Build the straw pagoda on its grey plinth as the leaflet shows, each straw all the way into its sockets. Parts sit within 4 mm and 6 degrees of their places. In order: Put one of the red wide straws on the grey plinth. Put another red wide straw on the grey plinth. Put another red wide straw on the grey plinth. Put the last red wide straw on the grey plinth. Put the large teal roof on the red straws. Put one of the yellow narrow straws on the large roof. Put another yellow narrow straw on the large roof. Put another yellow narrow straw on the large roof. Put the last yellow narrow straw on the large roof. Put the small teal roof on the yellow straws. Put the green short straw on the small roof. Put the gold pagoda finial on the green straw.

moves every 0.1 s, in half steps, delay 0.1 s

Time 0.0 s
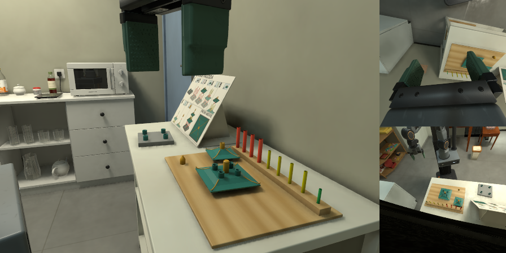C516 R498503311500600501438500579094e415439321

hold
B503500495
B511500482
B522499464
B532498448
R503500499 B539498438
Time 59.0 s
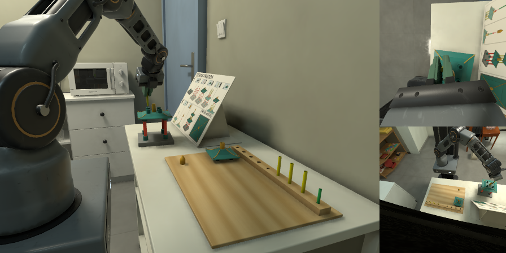C516 R458532492471580553588500547007e453463388

R501510496
R500510498
R500514500
R500516500
R500520500
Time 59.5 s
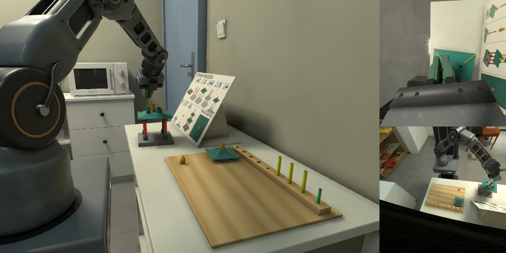C516 R458535491471580553588500547007e453464389

R500518498
R500512498
hold
R500502500
hold
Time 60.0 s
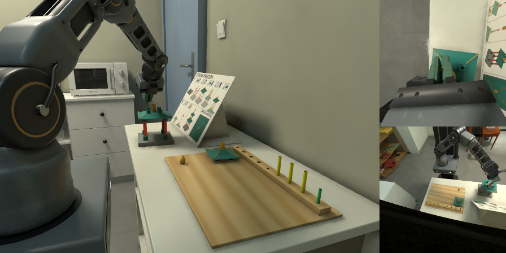C516 R458537491471580553588500547007e454464389

R500502500500500500515
hold
hold
hold
hold
hold
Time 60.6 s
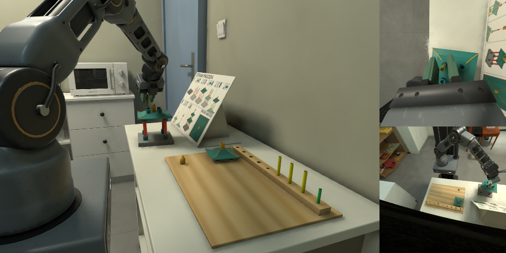C516 R458538491471580553588500547022e454464390

R500496500
R500480500
R500462500
R503458496
R509466493
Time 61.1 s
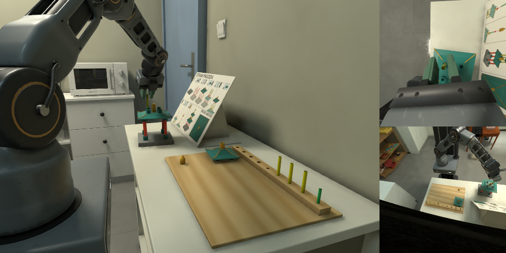C516 R458532491471580553588500547022e453462388

R525474479
R541480463
R567492439
R590502419
R602510407
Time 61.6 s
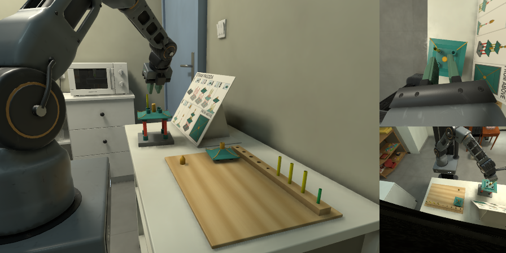C516 R472528479471580553588500547022e458456379

R602514407
R603520407498498500500
R603522409
R601524409
R599526409
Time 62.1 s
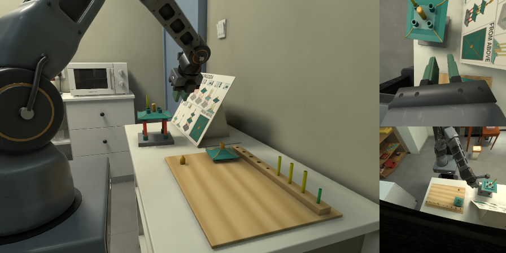C516 R498533455471580553588500548022e467453369

R602528407
R601530409
R601530409
R599532409
R601534409
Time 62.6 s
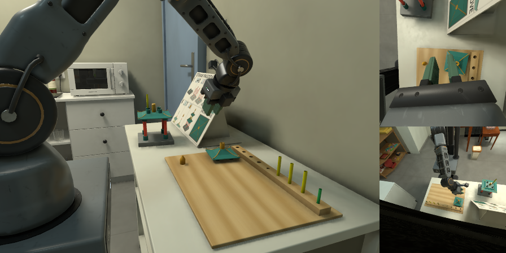C516 R524540431471580553588500548022e480457362

R599536411
R599536411
R599540411
R597544412
R590550419
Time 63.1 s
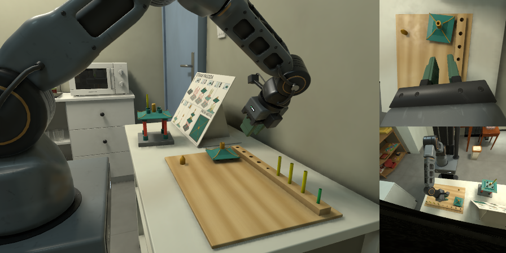C516 R550550407471580553588500548022e496468354

R571550435
R548550456
R523546481
R509544493
R502534500
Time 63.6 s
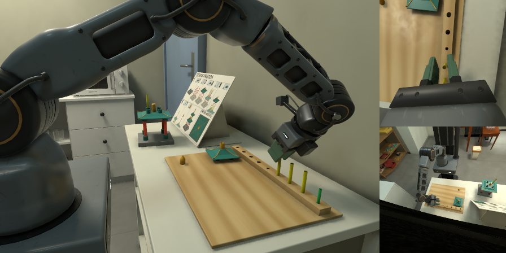C516 R561562397471580553588500548022e506480351

R500524500
hold
hold
hold
hold
hold
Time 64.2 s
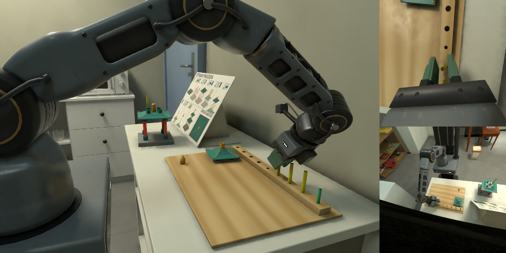C516 R561566397472580553588500548022e506482351

R500500500500500500478
hold
hold
hold
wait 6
R500492500
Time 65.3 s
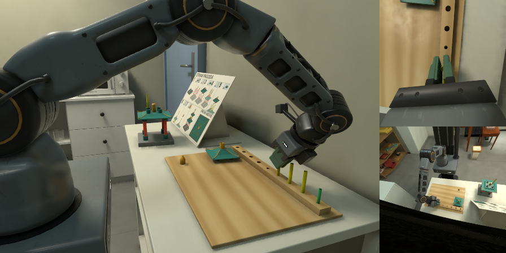C516 R561566397472580553588500548007e506482351

R500474500
R495460505
R488460511
R472460528
R453454550
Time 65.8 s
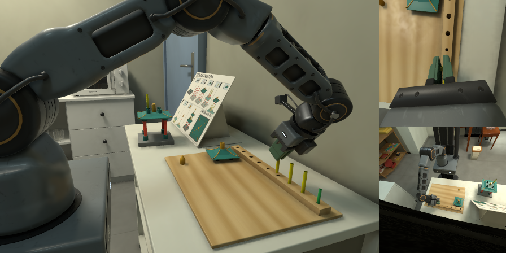C516 R560558399472580553588500548007e503476352

R436450568
R427454577
R427460577
R427464577
R425466579
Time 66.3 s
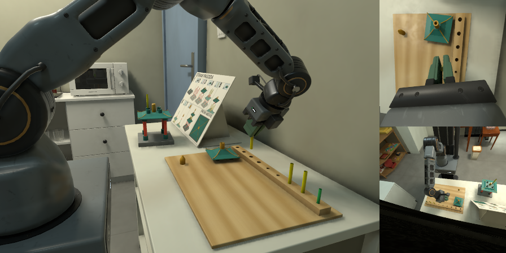C516 R543547417472580553588500548007e490464359

R423468578
R425470579
R427470579
R425472579
R423472578
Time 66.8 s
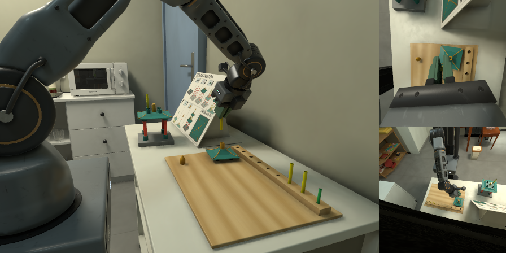C516 R523539438471580553588500548007e479458366

R423474578
R425474579
R425476579
R424476581
R424478581
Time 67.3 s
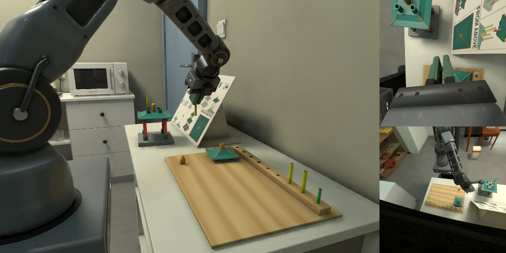C516 R503532459471580552588500548007e469457373

R425480579
R422482580
R422482580
R422488580
R422494580
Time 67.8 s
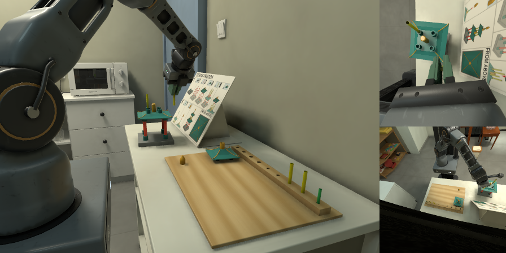C516 R483527480471580552588501548007e462461383

R432504569
R453514550
R474518529
R488518513
R497512504
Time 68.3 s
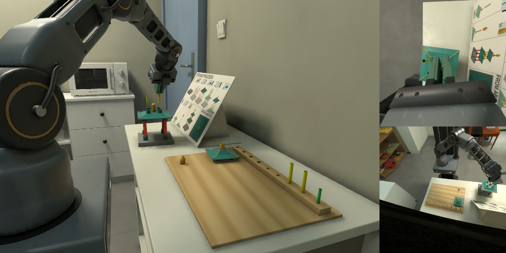C516 R470530493471580552588501548007e458467390

R500508498
hold
hold
R500500500
hold
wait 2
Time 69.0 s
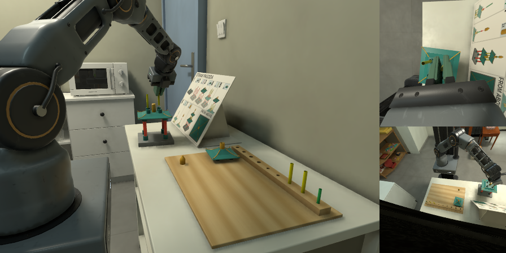C516 R469531493471580553588500548007e458467390

R500504500
R500508502
R500512502
R500512502
R500514500
R500516500
